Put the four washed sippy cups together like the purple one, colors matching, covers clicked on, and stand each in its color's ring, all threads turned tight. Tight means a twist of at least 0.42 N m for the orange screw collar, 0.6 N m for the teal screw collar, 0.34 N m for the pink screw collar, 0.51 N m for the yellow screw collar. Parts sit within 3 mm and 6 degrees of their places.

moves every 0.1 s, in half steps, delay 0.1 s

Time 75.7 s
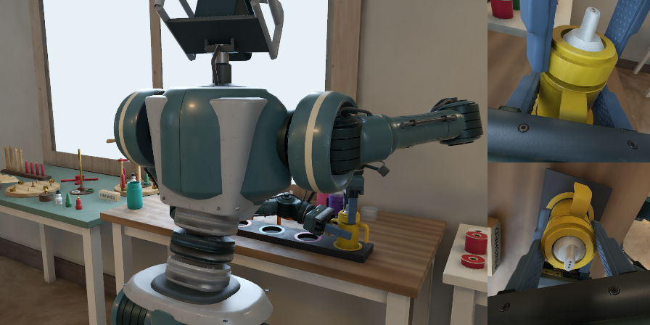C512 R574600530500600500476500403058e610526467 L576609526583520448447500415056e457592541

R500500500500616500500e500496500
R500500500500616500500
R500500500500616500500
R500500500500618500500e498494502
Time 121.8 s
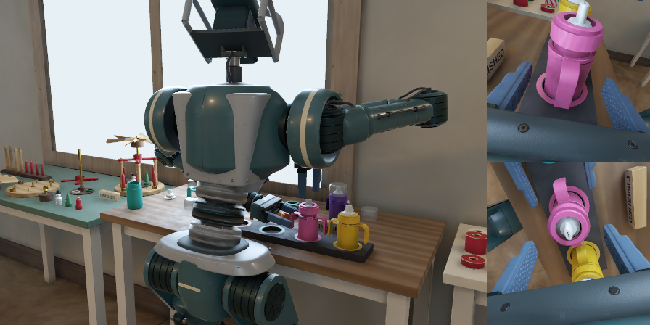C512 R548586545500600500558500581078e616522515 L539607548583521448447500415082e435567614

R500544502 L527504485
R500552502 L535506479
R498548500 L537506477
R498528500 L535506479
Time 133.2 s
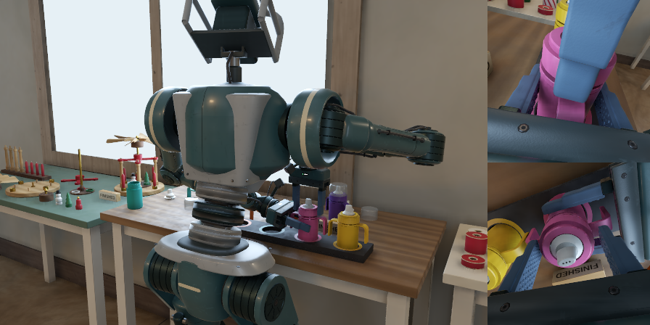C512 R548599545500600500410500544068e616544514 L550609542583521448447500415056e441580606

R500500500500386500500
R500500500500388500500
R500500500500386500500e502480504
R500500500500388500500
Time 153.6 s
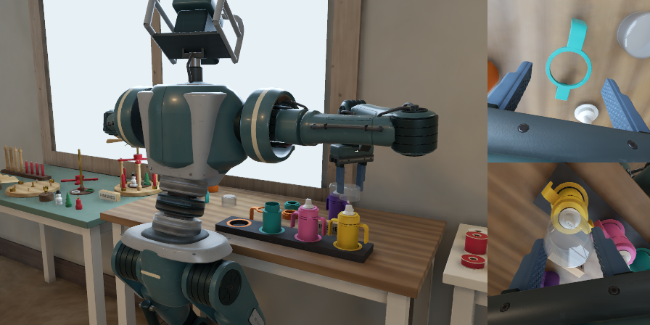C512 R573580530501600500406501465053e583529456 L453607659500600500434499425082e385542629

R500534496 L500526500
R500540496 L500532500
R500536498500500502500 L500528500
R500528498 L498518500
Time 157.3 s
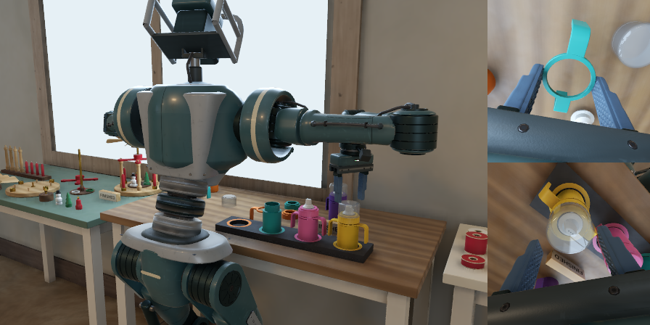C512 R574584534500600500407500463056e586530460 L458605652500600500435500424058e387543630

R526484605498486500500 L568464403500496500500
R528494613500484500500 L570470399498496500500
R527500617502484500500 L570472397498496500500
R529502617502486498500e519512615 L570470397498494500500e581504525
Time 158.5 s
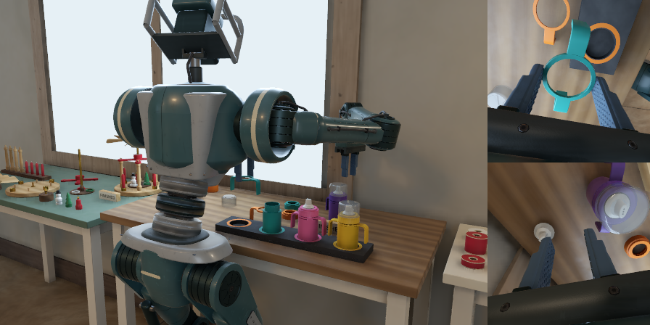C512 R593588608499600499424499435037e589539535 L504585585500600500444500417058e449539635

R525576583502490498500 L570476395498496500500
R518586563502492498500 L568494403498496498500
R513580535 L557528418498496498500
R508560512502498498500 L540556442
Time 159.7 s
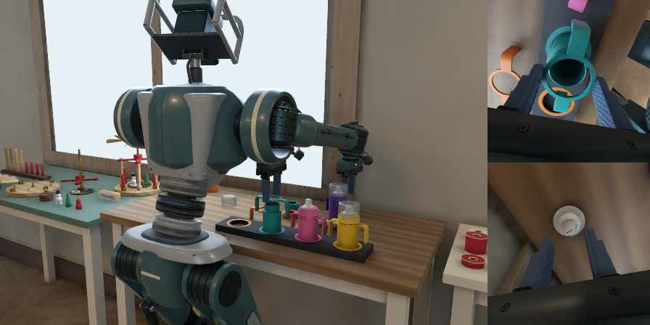C512 R597609622500600500429500430037e577546551 L520595561500600500447500415058e474543620

R500506500500478500500 L504516498
R500510498500466500500 L502520498
R500512498500456500500 L500520500500502498500
R500516498500454500500 L500520502
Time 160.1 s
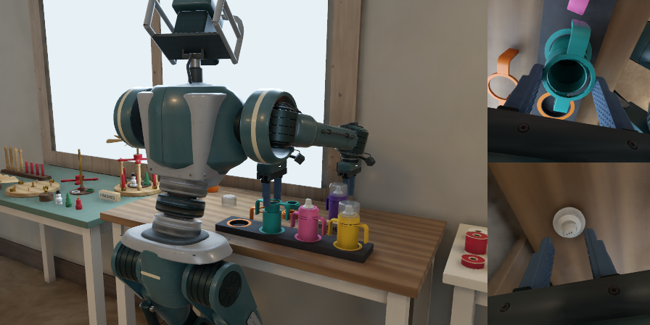C512 R597610622500600500448500415037e577547551 L521599561500600500447500415058e474545619

R500520500500460500500 L500518500500500500500
R500530500500476500500 L500516500
R500538500500492500471 L500514500
R500528500 L500510500
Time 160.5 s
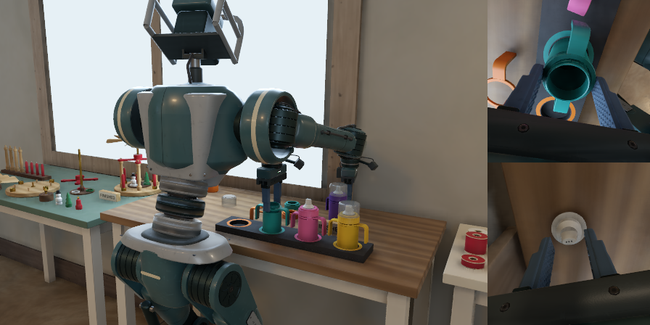C512 R597617622500600500465499406031e575550552 L521602561500600500447500415058e473546619

hold
hold
hold
hold
L500498500500500500511
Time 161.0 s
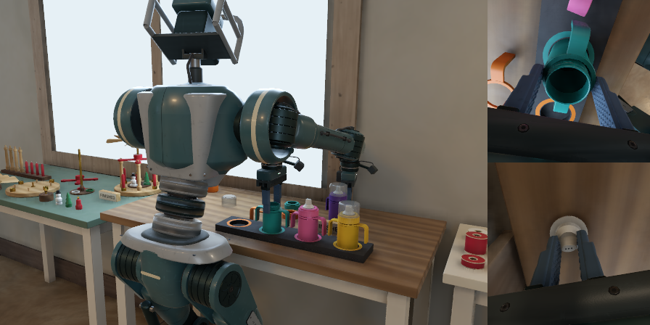C512 R597618622500600500465499406020e575550552 L521603561500600500447500415058e473547619

hold
L500500500
hold
L500488500
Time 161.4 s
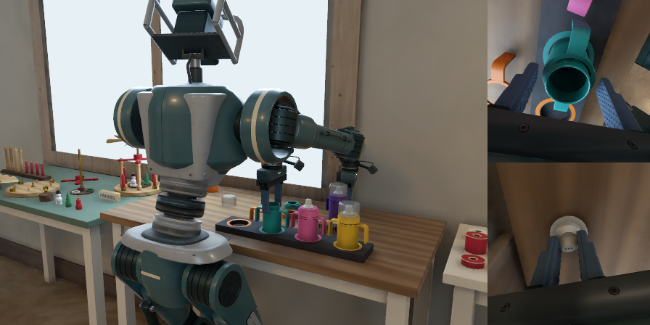C512 R597618622500600500465499406020e575550552 L521603561500600500447500415069e473547619

L500468500
L507456522500500500513
L520460559
L530480589
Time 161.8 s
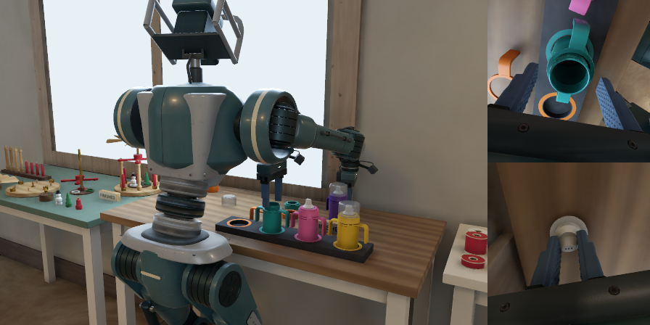C512 R597618622500600500465500406020e575550552 L522596564500600500447500415075e471542622

L534502603
R500488498 L536518610
R498466498 L536524610
R496436496500496500500 L536526608
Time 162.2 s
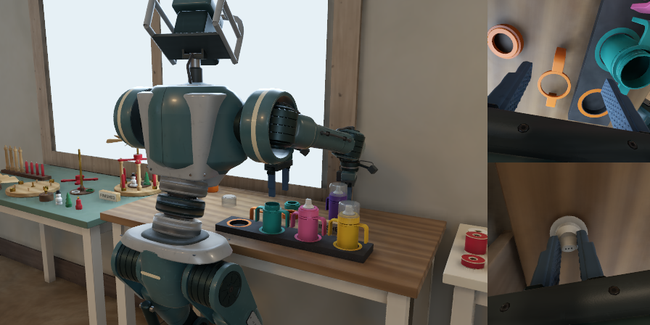C512 R597616622500600500465500406020e576549551 L529597587500600499447499415082e465542627

R490410492500494500500 L536528608
R479398483500490500500 L536528608502500498500
R465398471500482500500 L534526607
R452406456500474500500 L534530607
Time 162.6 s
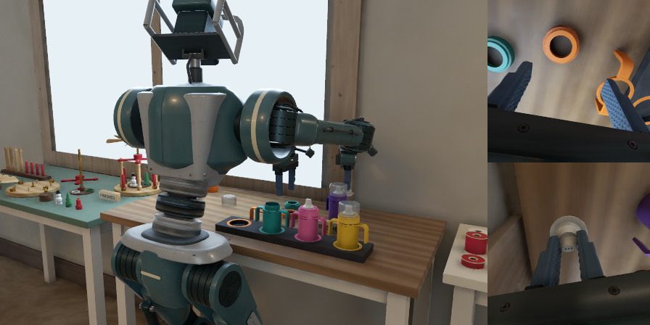C512 R594596619500600500471500404020e584540544 L537603611500600499447500415082e464543627

R438422445498466502500 L534534601
R427442435498460502500 L531538585
R417462429498456502500 L522540559
R411482424498454502500 L513532533
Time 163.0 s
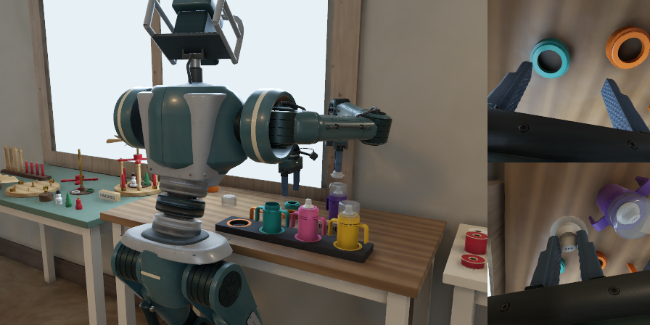C512 R579581607501600501498501400020e590536532 L544611631500600499447499415082e471546621

R409496424498452502500 L506516512
R409506422498452500500
R409514422498452502500 L502500498502500500500
R409518424498452502500
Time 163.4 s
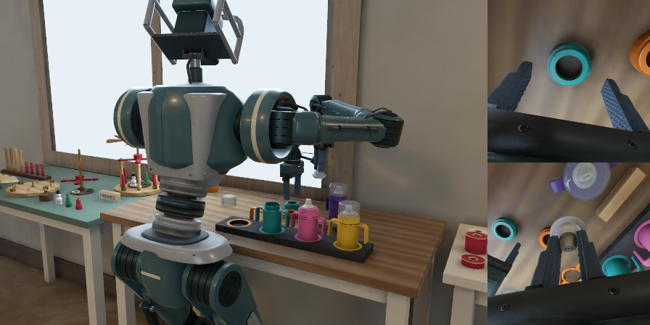C512 R562579593501600500529500404020e593537526 L545614634500600499447500415082e472547620

R409518424500452502500e502508488
R409518424500452502500e498506500
R409520424498452502500e493510514
R415518429498454502500e491512522
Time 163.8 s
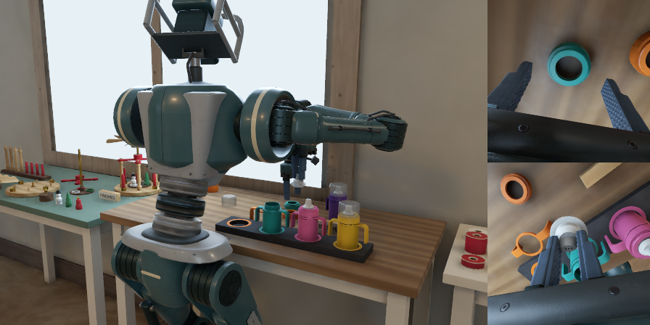C512 R540583574501600501565500424020e593539524 L545614634500600500447500415082e472547620

R426514437498460502500
R440512450498468502500
R457510466500478502500
R475506481500488502500
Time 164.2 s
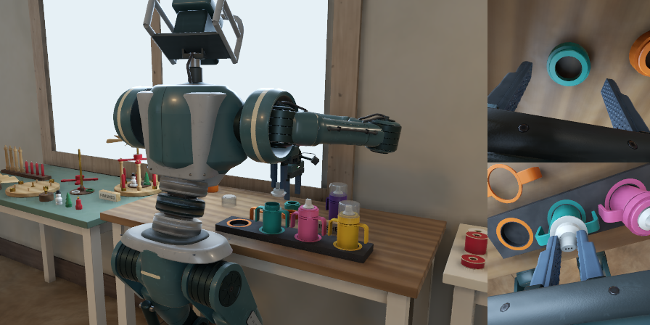C512 R525586562500600500583500444020e591541530 L545614634500600500447500415082e472547620

R488502492
hold
hold
hold
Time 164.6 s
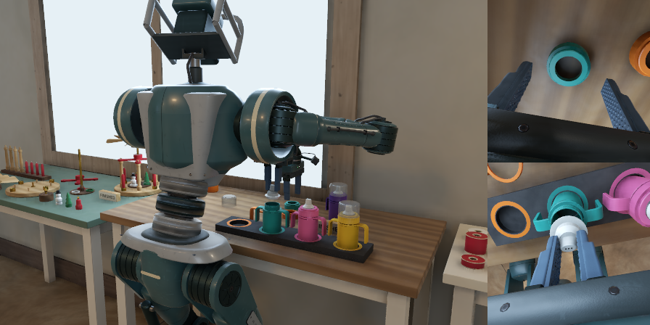C512 R522587560500600500585500447020e591542531 L545614634500600500447500415082e472547620

R502512504 L500520500
R502524508500502498500 L500540500
R500528506 L500548500
R498522502 L500544500
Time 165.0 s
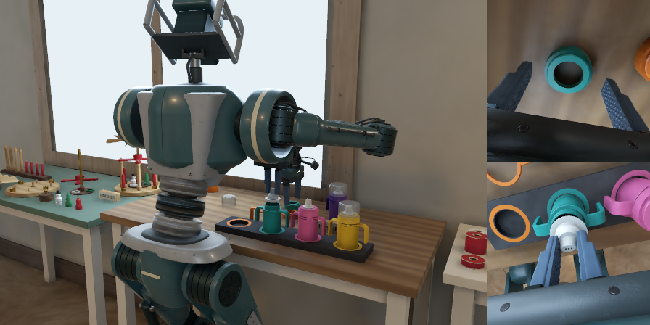C512 R523591561500600500584500446020e590544531 L545621634500600500447500415082e473550618

R500516500 L500526500
R500512500 L500508500
R500506500
hold
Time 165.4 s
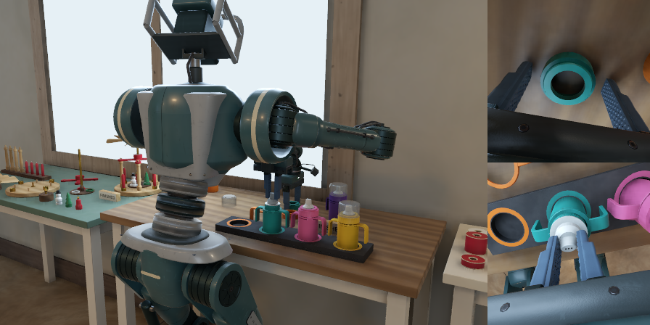C512 R523594561501600500584500446020e590546531 L545624634500600500447500415082e474552617

L500500502500500500470
hold
hold
hold
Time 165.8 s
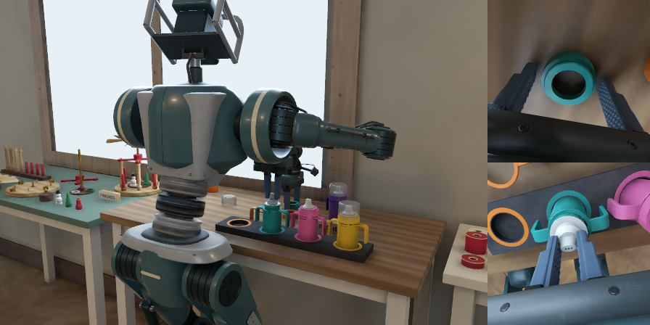C512 R523594561500600500584500446020e590546530 L545624634500600500447500415063e474552617

hold
hold
hold
L500500500500500500492
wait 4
R500502500500500500510
R500502500500500500504
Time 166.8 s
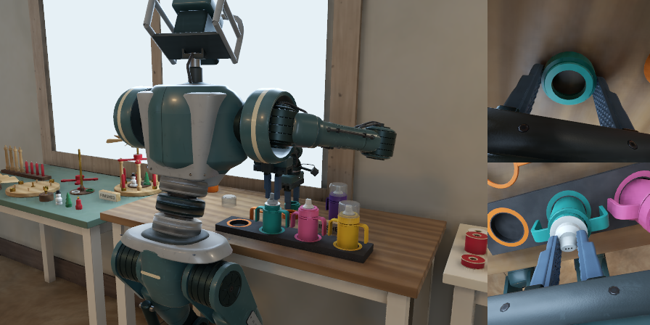C512 R523594561500600500584500446023e590546530 L545624634500600500447500415058e474552617

hold
R500500500
R500486500 L498486496
R500466500 L498464492
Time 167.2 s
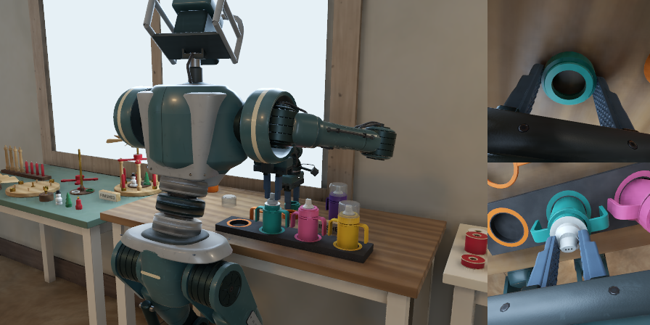C512 R523593561500600500584500446024e590545531 L545623633500600500447500415058e473551617

R522460499 L491444476
R562474496 L480434443
R592496496 L473430417
R606518494 L468436401498500502500
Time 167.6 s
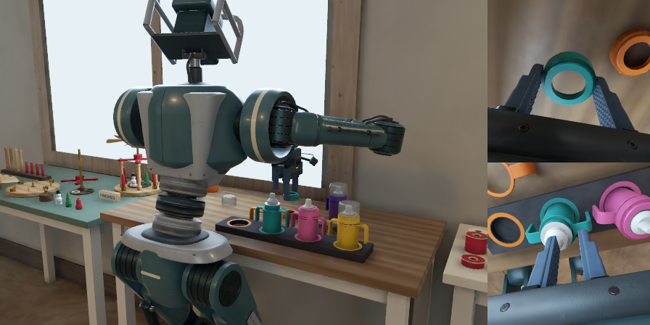C512 R534587561500600500584500446024e595541518 L541609622501600501447501415058e467545625

R612530494 L464444392
R614536495 L462448390
R612538494 L462450388e496488504
R608542494 L464450388e508488496
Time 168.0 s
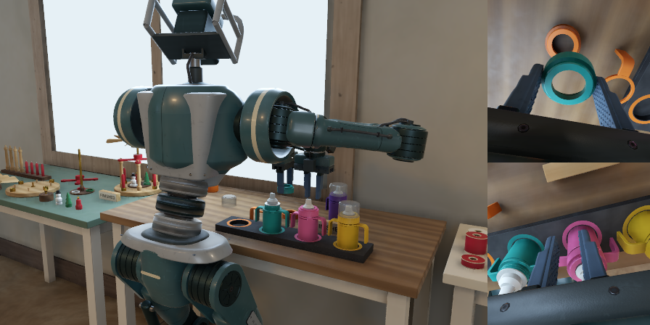C512 R560595559500600500584500446024e596540494 L533597599501600501447501415058e464541628

R592544496 L464452388e520486489
R566546497 L462452386
R540538498 L461456384
L462470388
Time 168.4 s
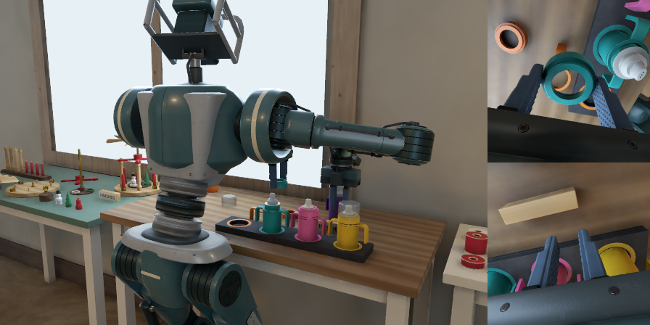C512 R575604558500600500584500446024e595541487 L525587575500600501447501415058e469537624

R502504500 L470494405
L482522443498500500500
L493534478
L498522494
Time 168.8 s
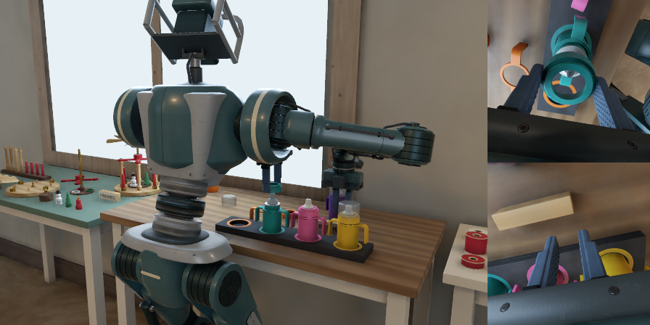C512 R575605558500600500584499446024e595541487 L520589561500600500447500415058e474539620

hold
hold
hold
L500516500
L502530500
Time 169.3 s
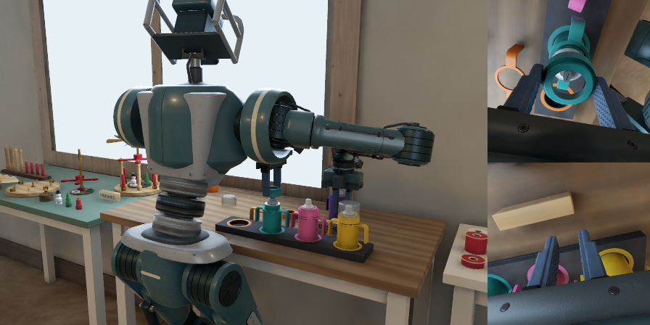C512 R575605558501600500584499446024e595541487 L520590561500600500447500415058e474540620

L502530500
L500522500
L500518500
L500516500
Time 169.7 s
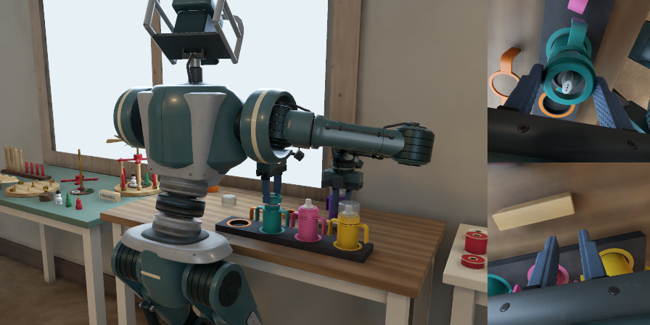C512 R575605558501600500584499446024e595541487 L520596561500600500447500415058e474542620

L500512500
L500510500
hold
L500502500
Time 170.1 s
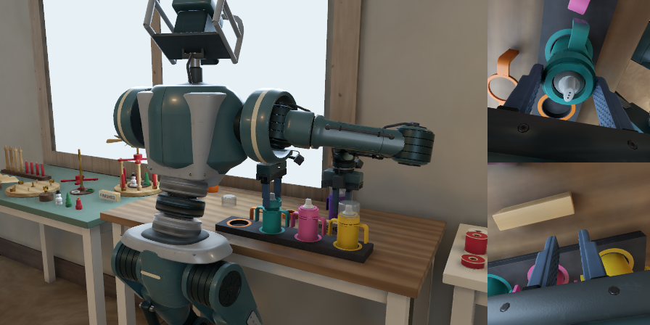C512 R575605558501600500584499446024e595541487 L521598561500600500447500415058e474543620

hold
hold
L500502500500500500512
hold
hold
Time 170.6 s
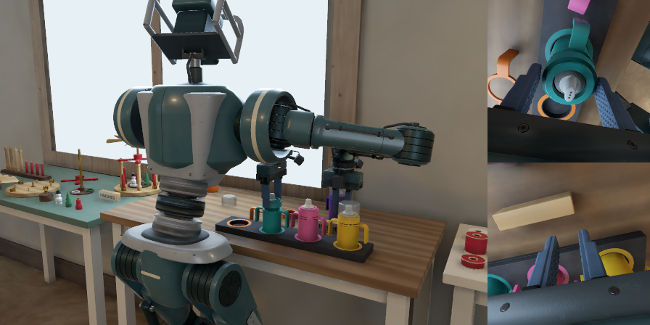C512 R575605558500600500584499446024e595541487 L520599561500600500447500415070e474543620

hold
R494488502500498500500 L500488500
R484468501500494500500 L500466500
R462452502500484500540 L496460502494500490500
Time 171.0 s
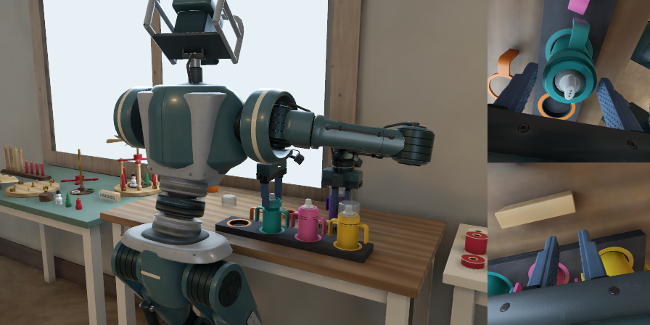C512 R574601558501600500585499448024e595540487 L521595561500600500447500415070e474542620

R434448503500470500540e507486526 L488474506483502475500
R412452504500460500540 L481494513474500459500
R396456506500454500540 L479508515466500447500
R386462505500450500500 L475516515462500438512
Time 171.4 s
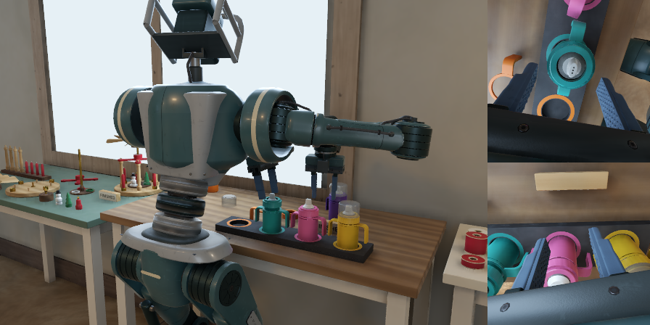C512 R555591559501600500596500474056e597539497 L517593563529594482447500415070e454548631

R382464505500448500500 L471518517459500434500
R390470504498452502500 L467516517459502434500
R406478504498458502500 L467514519462502438500
R426486503500466500500e479494587 L471512517468500445500
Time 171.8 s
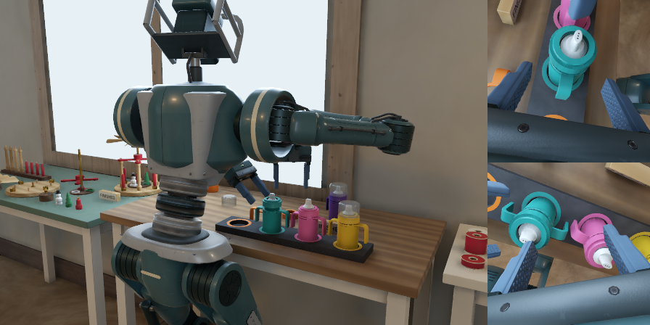C512 R534584561500600500600500506078e595539515 L511596566563566459446499416082e421562633

R454498502500478500500e486492553 L481508513476498459500
R478506501500490502500e491502524 L490506510483500475500e454492488
R486508501500494502500 L494504506487500481500e482482501
R486510499500494502500 L492504504489500480500
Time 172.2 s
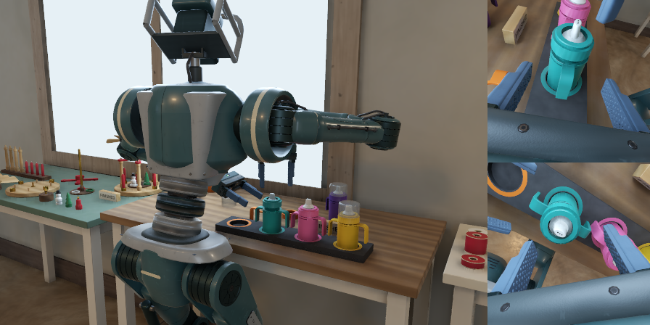C512 R524584561500600500598500521078e591539530 L507598568579537450447499415082e398563628

R488508502500494500500 L494506506489500480500
R492504502 L512522498491500484500
R498502500 L531538485492500488500
L535538475494500492500
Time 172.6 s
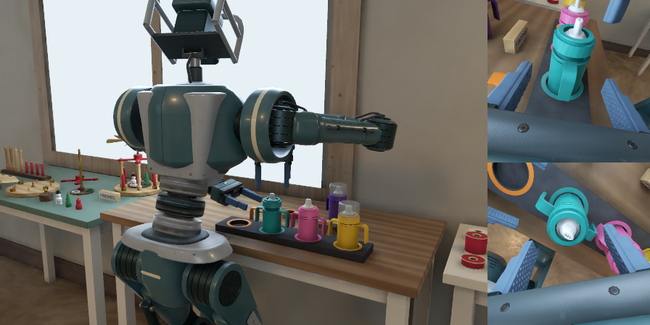C512 R523585561500600500597500524078e590540532 L510603567582523448447500415082e407559633

L531530479
L518516489
hold
hold
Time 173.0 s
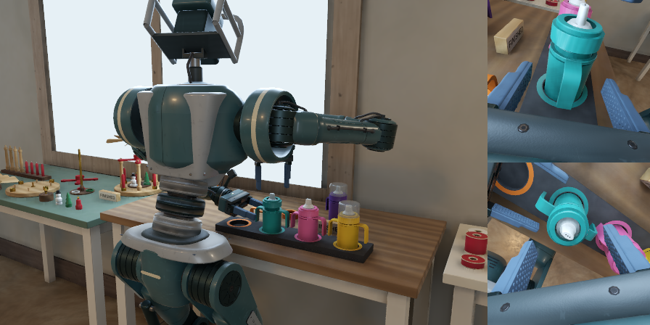C512 R523585561500600500597500524078e590540532 L514607564583521448447500415082e411565631

hold
R500524500 L512504492
R498548500 L527506485
R498556500 L535506479
R498550500 L535506477
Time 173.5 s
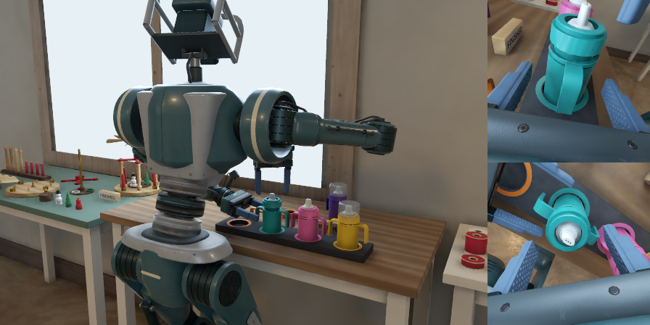C512 R522592561500600500597500524078e590545531 L518608562583521448447500415082e413571628

R500530498 L533508477
R500510498 L529506481
L518504491
hold
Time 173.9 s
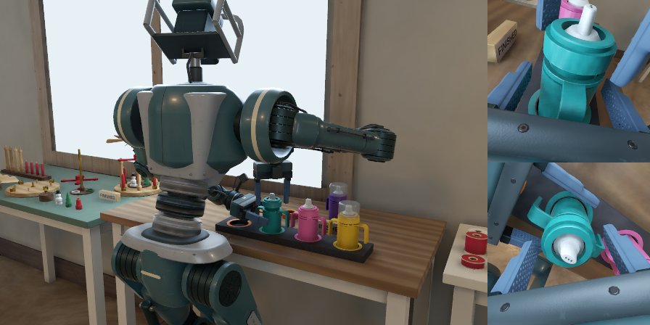C512 R522598561500600500597500524078e590547530 L524609557583521448447500415082e415581621

hold
R500500502500500500474 L500500500500500500467
hold
hold
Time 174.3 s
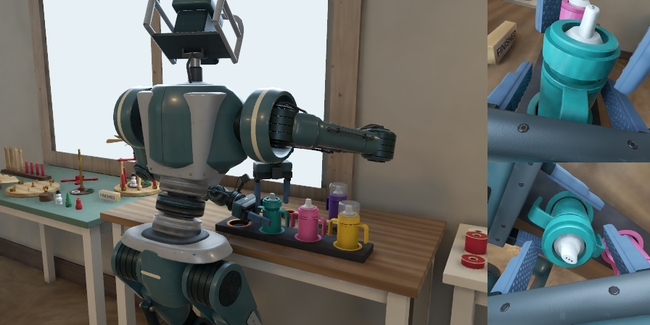C512 R522598561500600500597500524073e590547530 L525609557583521448447500415073e415581621

hold
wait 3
R500498500500500500494
L500500500500500500490
hold
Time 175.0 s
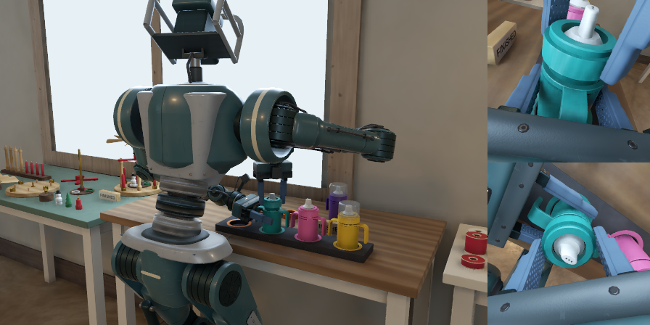C512 R522598561500600500597500524057e590547530 L525609557583521448447500415057e415581621

hold
R500500500
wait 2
R500500500500524502500
R500500500500552502500
R500500500500578500500
R500500500500600500500
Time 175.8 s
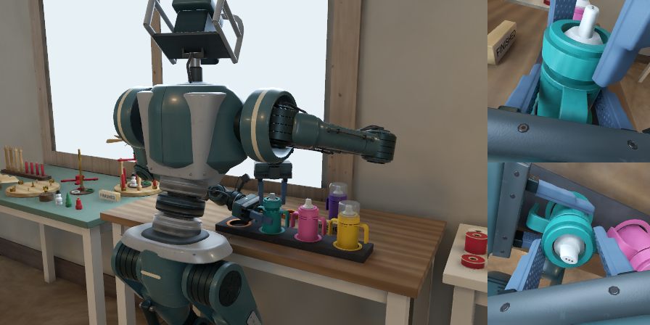C512 R522598561500600500599500489057e590549529 L525609557583521448447500415057e415581621

R500500500500610502500
R500500500500610502500
R498500500500612502500
R498500500500612502500
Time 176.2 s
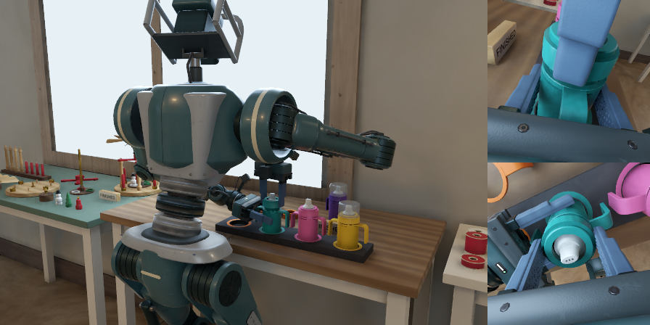C512 R522598561500600500558500419057e589553528 L525609557583521448447500416057e415581621

R498500500500612502500 L500500500
R500500502500612502500
R498500502500612502500e498508498
R498500502500612500500e502488506
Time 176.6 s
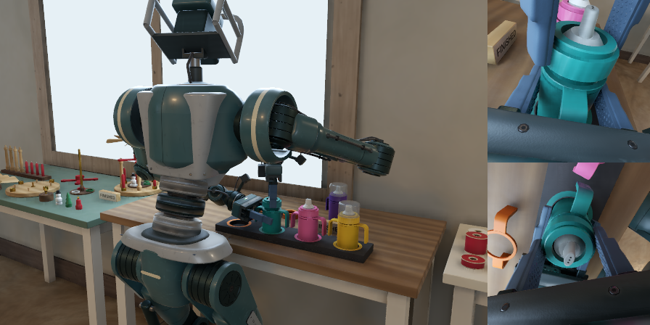C512 R522598561500600500477500403057e588556528 L525609558583521448447500415057e415581622

R500500502500612500500
R500500502500612502500
R500500500500612502500e500502498
R500500500500612502500e504486500
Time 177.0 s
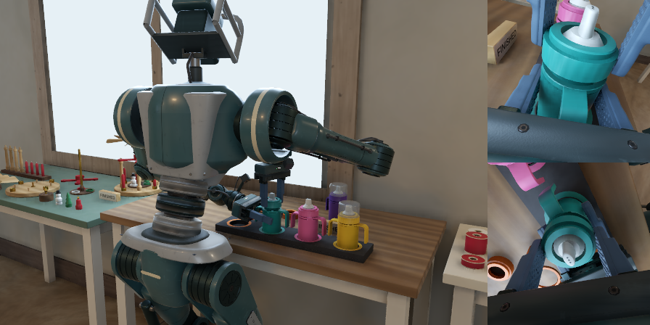C512 R522598561500600500412500453057e588556528 L525609558583521448447500415057e415581621

R498500502500612502500
R500500502500612502500
R500500502500612502500e502492500
R500500502500612502500
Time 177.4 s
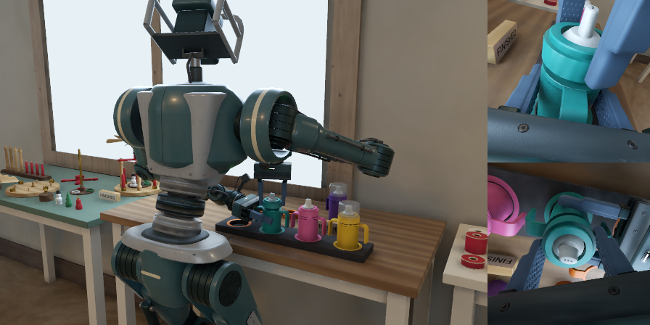C512 R522599561500600500406500535057e588555528 L525609558583521448447500415057e415581621

R500500502500610502500
R500500500500612500500e498508498
R500500500500612500500e502490502
R500500502500608502500
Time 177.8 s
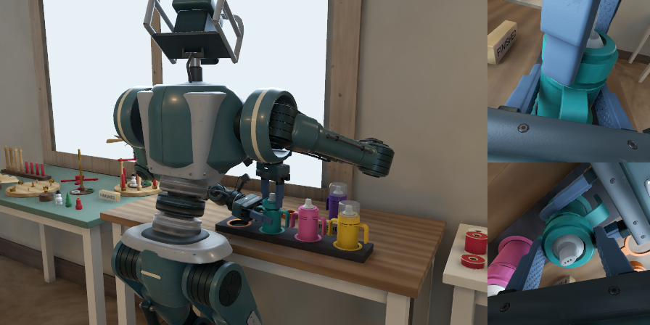C512 R522599561500600500463500593057e588556528 L525609558583521448447500415057e415580622

R500500502500590502500
R500500502500564500511e500506500
R500500502500534500500
hold
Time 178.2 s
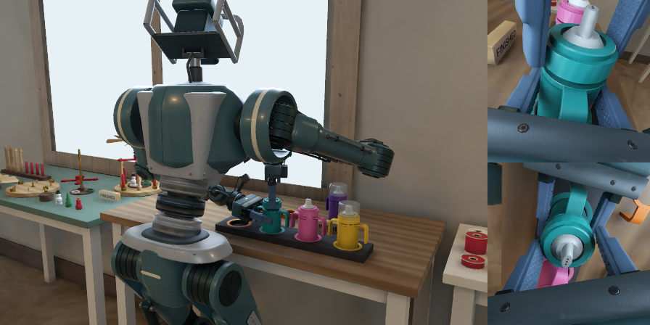C512 R522599561500600500512500599068e588557528 L525609557583521448447500415057e415581621

R500500498
R500500498500496500500
R500500500500476500500
R500500500500448500500
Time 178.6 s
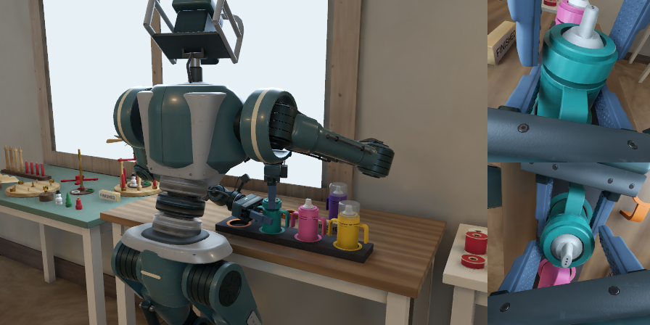C512 R522599561500600500505500600068e588557528 L525609557583521448447500415057e415581621

R500500500500418500500
R500500500502396500500
R500500500502384500500
R500500500500382498500
